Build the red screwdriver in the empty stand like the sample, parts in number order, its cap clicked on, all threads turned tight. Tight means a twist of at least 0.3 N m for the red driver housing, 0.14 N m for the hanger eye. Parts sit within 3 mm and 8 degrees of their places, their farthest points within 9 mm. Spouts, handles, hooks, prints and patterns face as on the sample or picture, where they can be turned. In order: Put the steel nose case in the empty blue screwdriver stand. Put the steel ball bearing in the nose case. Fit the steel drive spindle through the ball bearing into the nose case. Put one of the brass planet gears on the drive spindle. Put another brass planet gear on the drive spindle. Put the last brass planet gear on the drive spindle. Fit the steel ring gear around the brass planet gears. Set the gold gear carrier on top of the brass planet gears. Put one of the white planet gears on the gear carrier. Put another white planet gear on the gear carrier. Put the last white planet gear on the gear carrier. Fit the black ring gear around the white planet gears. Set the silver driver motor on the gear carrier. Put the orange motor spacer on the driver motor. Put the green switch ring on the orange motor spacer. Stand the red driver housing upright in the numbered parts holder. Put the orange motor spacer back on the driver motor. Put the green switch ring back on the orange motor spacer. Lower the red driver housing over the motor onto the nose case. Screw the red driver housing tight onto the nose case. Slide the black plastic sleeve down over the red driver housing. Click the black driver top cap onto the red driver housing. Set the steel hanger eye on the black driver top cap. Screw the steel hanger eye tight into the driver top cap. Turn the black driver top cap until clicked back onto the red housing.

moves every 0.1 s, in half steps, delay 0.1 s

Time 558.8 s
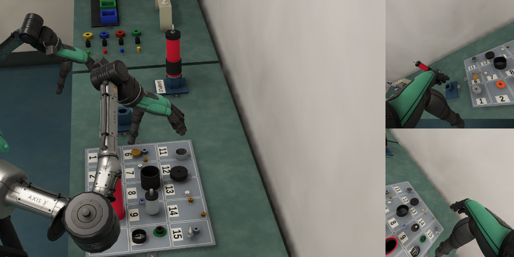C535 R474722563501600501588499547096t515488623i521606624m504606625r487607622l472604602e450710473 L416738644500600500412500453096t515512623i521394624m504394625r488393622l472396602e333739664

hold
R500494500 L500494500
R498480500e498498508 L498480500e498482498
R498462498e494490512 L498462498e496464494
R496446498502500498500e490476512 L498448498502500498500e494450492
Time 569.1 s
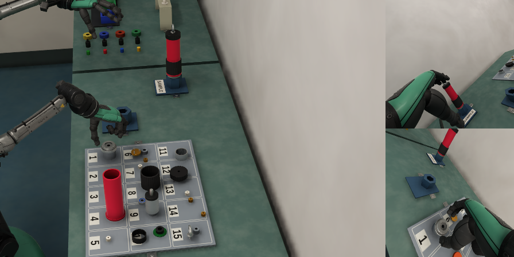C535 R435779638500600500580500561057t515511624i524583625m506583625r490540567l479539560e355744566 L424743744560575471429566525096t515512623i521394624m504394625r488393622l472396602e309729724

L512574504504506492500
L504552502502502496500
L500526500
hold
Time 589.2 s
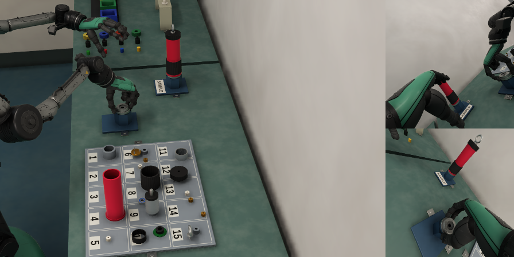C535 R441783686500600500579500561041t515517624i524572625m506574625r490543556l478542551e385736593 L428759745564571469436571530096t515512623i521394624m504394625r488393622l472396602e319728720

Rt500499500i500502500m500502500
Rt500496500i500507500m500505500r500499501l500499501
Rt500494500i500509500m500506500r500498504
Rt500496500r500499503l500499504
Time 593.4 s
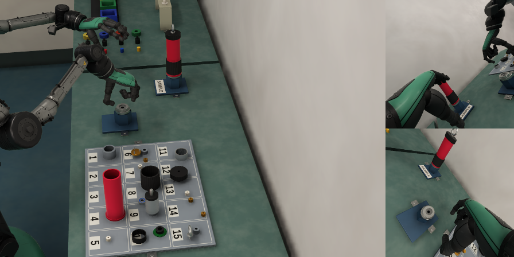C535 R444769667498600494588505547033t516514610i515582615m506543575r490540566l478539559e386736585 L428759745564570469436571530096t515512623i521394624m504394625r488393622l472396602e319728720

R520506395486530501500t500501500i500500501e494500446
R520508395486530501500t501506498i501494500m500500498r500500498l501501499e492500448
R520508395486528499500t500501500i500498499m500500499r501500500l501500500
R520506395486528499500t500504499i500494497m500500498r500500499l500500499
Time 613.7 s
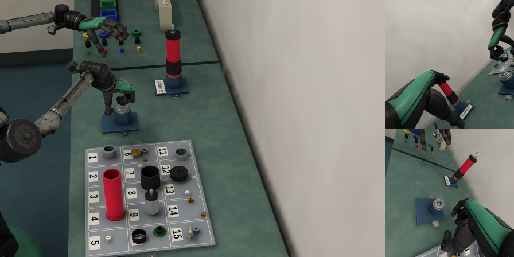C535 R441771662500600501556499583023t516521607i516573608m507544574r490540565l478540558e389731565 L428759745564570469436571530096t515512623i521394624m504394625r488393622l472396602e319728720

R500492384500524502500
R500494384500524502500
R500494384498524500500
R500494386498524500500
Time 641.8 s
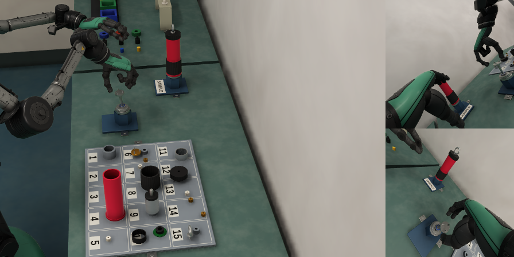C535 R440763685499600500587500549044t515517624i523576625m506576625r490540566l478539559e393731592 L428759745564570469436571530096t515512623i521394624m504394625r488393622l472396602e319728720

R500510500t500510498i500495499m500495499r500500499l501500500
R500516500t499495501i500502501m500502501r500500501
R500516500
R500512500
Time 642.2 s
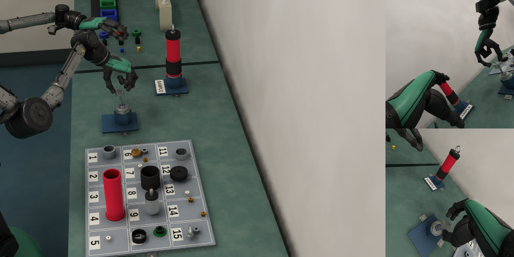C535 R440765685499600500587501549035t515523624i523573625m506573625r490540566l479539559e392731592 L428759745564571469436571530096t515512623i521394624m504394625r488393622l472396602e319728720

hold
hold
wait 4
R502500502
R504500504
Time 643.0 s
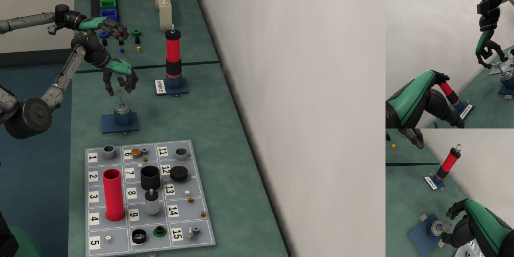C535 R440766685499600500587500549040t515520625i523575626m506574625r490540566l479539559e392731592 L428759745564570469436571530096t515512623i521394624m504394625r488393622l472396602e319728720

R504498504
R504498504
hold
hold
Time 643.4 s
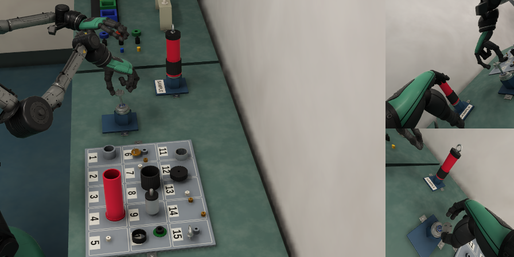C535 R441766686499600500587501549040t515519625i523575626m506574625r490540566l479539559e392731593 L428759745564571469436571530096t515512623i521394624m504394625r488393622l472396602e319728720

hold
Rt500506500i500494500m500495500
hold
Rt500501500i500494500m500495500
Ri500494500m500495500
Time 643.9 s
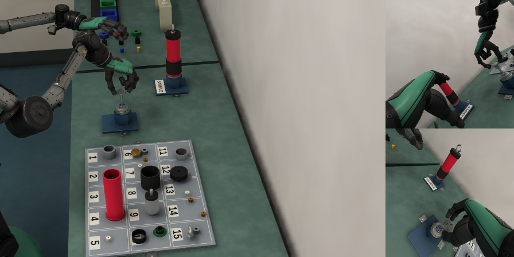C535 R441766686499600500587500549031t515524625i523569626m506570625r490540566l479539559e392731593 L428759745564570469436571530096t515512623i521394624m504394625r488393622l472396602e319728720

Ri500494500m500495500
Ri500493500m500495500
Ri500493500m500495500
Ri500493500m500495500
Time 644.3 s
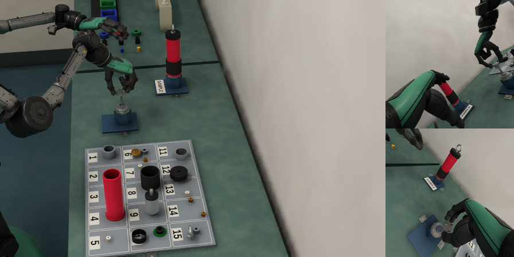C535 R441766686499600500587500549027t514521625i523562626m506564625r490540566l479539559e392731593 L428759745564570469436571530096t515512623i521394624m504394625r488393622l472396602e319728720

Ri500493500m500495500
Ri500493500m500500499
Rt501512498i499495498m500496498r500500499
Rt503530492i497488494m500488495r500500497l500500498
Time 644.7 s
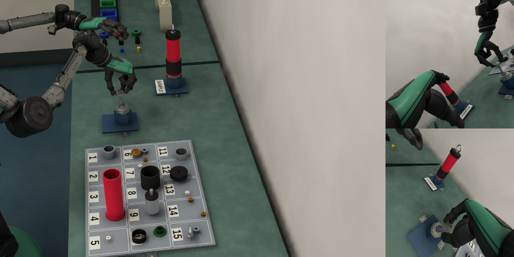C535 R441766686499600500587500549023t514520625i524554627m506560625r490540566l479539559e392731593 L428759745564570469436571530096t515512623i521394624m504394625r488393622l472396602e319728720

Rt504537487i496485492m499484493
Rt503530489m499487493r500500497l501500497
Rt504532487i498487494m499484492r500500497
Rt504532487r500500497l501501498
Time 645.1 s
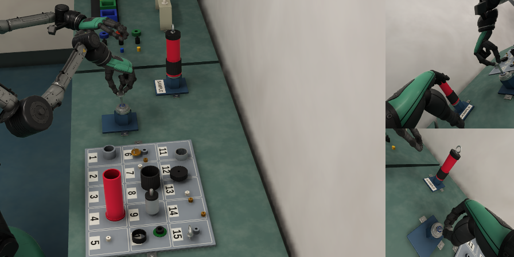C535 R441765686500600500587500549010t515528624i521549623m505558624r490540563l479539556e392731593 L428759745564570469436571530096t515512623i521394624m504394625r488393622l472396602e319728720

Rt504533486i498488494m500483492r500500497l500500498
Rt504533486i497492496l500500498
R500508498498500500500t504533485i498492496m499482491r500501498l500501498
Rt505526488i498489495m497484492l500501499
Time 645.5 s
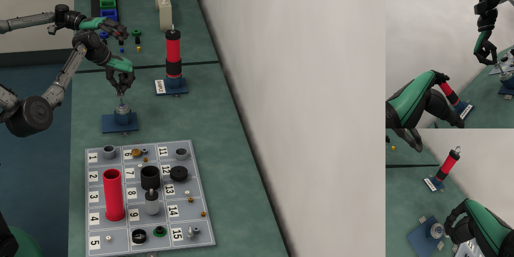C535 R441765686500600501587500549000t513541620i520544622m508551622r490540560l479539554e392731593 L428759745564570469436571530096t515512623i521394624m504394625r488393622l472396602e319728720

R500508496t505518493i500491496m498491496r500501500l500500501
R500504496t504502500i503505501m500504500r500500502l501499502
R500502498t502486504i502518503m501516503r500500506l500499505
R500500498t502482505i500519503m500517503
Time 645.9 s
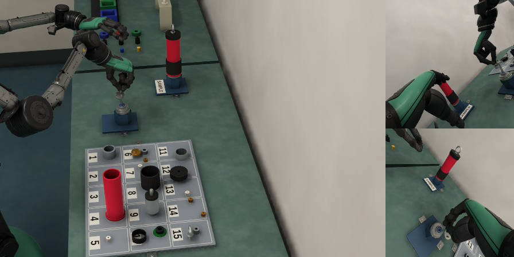C535 R441765686500600500587500549000t514542620i524548623m508553623r490540561l479539555e392731593 L428759745564570469436571530096t515512623i521394624m504394625r488393622l472396602e319728720

R500496498t501480504i501516501m499512502r500500504l500500503
R500496496t500485502i500509500l500500502
R502494496500508500500t500493500
R502494496500520500500t500501500e500498508
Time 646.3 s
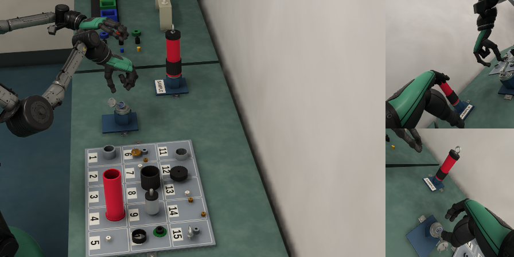C535 R441764685500600500587500548032t515521625i524567625m507568625r490540566l478539559e393731593 L428759745564570469436571530096t515512623i521394624m504394625r488393622l472396602e319728720

R500496498500532500500t500505500
R498496498500538498500
R498498498500538500500
R500500500500538500500
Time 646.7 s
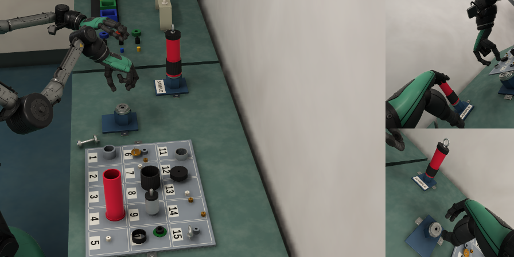C535 R441763685500600500596500528029t515525625i524568625m507568625r490540566l478539560e392731596 L428759745564571469436571530096t515512623i521394624m504394625r488393622l472396602e319728720

R502500500500534500500
R500500500500528498500
R498500500500518500500
hold
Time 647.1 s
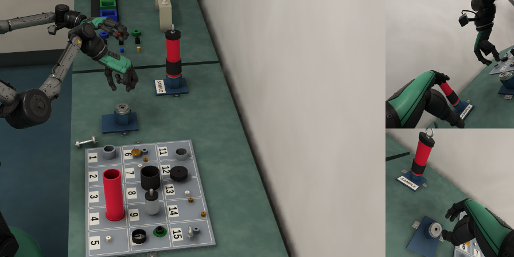C535 R441763685500600500600500506028t515525625i524568625m507568625r490540566l478539560e389731602 L428759745564571469436571530096t515512623i521394624m504394625r488393622l472396602e319728720

R500498500
hold
hold
hold
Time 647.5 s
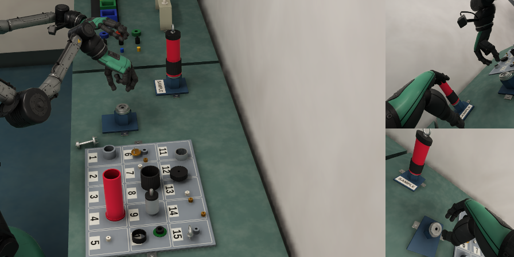C535 R441763685499600500600501504028t515525625i524568625m507568625r490540566l478539560e389731603 L428759745564571469436571530096t515512623i521394624m504394625r488393622l472396602e319728720

hold
hold
hold
hold
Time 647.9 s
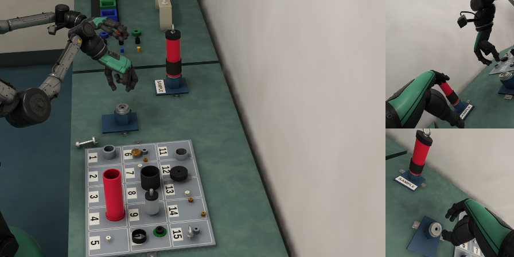C535 R441763685499600500600501504028t515525625i524568625m507568625r490540566l478539560e389731603 L428759745564570469436571530096t515512623i521394624m504394625r488393622l472396602e319728720

hold
Rt500498500i500503501m500499499
Rt499489501i498514502m499489492
Rt499476501i496526501m499477473
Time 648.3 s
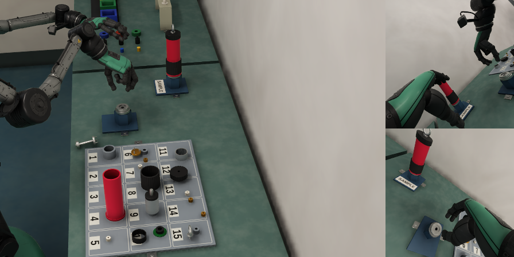C535 R441763685499600500600501504030t515524625i524571626m506567624r490540566l478539560e389731603 L428759745564570469436571530096t515512623i521394624m504394625r488393622l472396602e319728720

Rt500469499i493530498m499479460
Rt501474497i494522496m501489463
Ri496511497m501500480
Ri498503499m501500491
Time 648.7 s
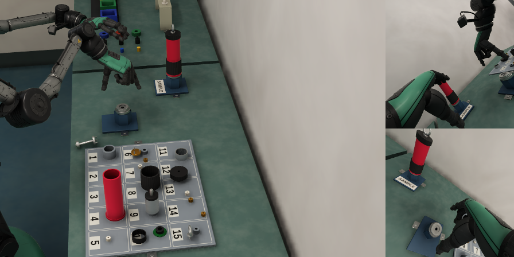C535 R441763685499600500600501504068t515491624i517603625m506543580r490540566l478539560e389731603 L428759745564570469436571530096t515512623i521394624m504394625r488393622l472396602e319728720

hold
Rt500501500i499499500
R498490498498496500500t500506501i500494501
R496478494498490502500t500512501i500489501
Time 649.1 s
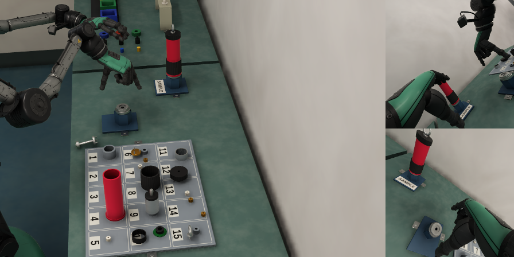C535 R441763685499600500600501504069t515489623i515603625m507543575r490540566l478539560e389731603 L428759745564570469436571530096t515512623i521394624m504394625r488393622l472396602e319728720

R494478488498480506500t500514500i500490500e523490473
R489488482498470512500t500512495i500493498e532488457
R487500480499464514500t500512489i500492490e526492453
R485508481499462516500t500512484i500488482
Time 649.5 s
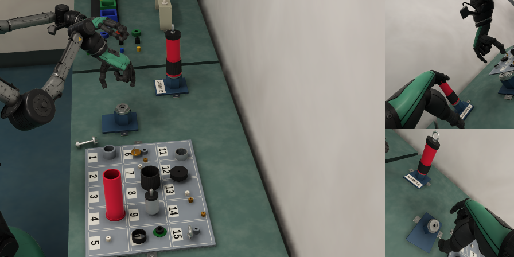C535 R439760682495600498598506520045t516506621i515589625m507543574r490540566l478539560e393729598 L428759745564570469436571530096t515512623i521394624m504394625r488393622l472396602e319728720

R485514481501462516500t501510488i501490485
R487514480501462514500t500505493
R487516480503462514500t500503497i501497498
R487516478503462516500t500504499i500500499
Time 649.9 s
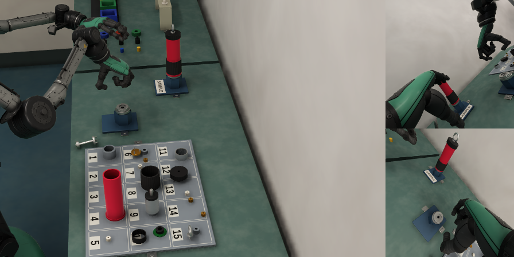C535 R436763678486599495588515546027t516518607i516577608m507543574r490540566l478539560e395729590 L428759745564570469436571530096t515512623i521394624m504394625r488393622l472396602e319728720

R485516479503464516500t500507499i500497499m500500498r500500499l501500499
R487514480505464516500t500501500i500499500m500501500r500500501l501500500
R487516480507464516500t500502499i500495499m500500499r500500499l500500499
R487518478507464516500t500496500i500500501r499500500
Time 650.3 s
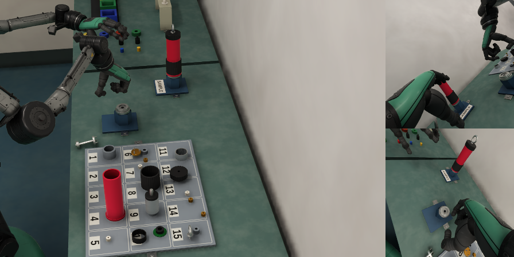C535 R433766674477597493571522567022t516522606i516574607m507544574r490540566l479539559e396729584 L428759745564570469436571530096t515512623i521394624m504394625r488393622l472396602e319728720

R485516481507464518500t500497501m500500501l500500501
R487514480507464518500t500498501i500501501r500500501
R487516480509464518500
R487516480509464518500
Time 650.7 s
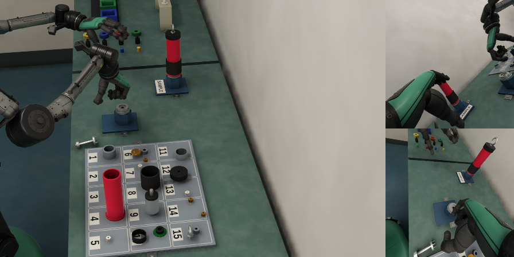C535 R430769670468594490548526584024t516519607i517574608m507543574r490540566l479539560e396729580 L428759745564570469436571530096t515512623i521394624m504394625r488393622l472396602e319728720

R485516481511466518500
R485516481511466518500
R485516479511466518500
R487516480513466518500
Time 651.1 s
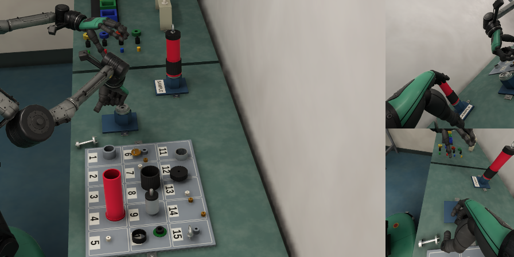C535 R427773666459590487522523595024t516520607i517574608m507544575r490540566l479539560e396728579 L428759745564571469436571530096t515512623i521394624m504394625r488393622l472396602e319728720

R487516480513466518500
R487516480515468517500
R487516480515468519500
R485520481515468519500
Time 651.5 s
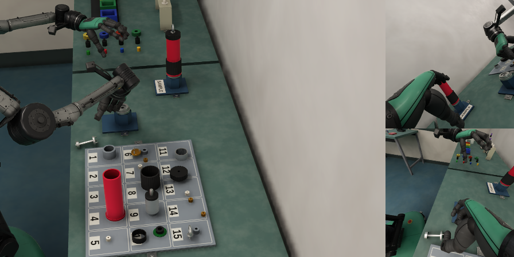C535 R424776662451586485497515599024t516520607i517574608m507544575r490540566l479539560e397728581 L428759745564571469436571530096t515512623i521394624m504394625r488393622l472396602e319728720

R487526480515470517500
R487534482515470517500
R489540486513478514500
R492542492508486510500
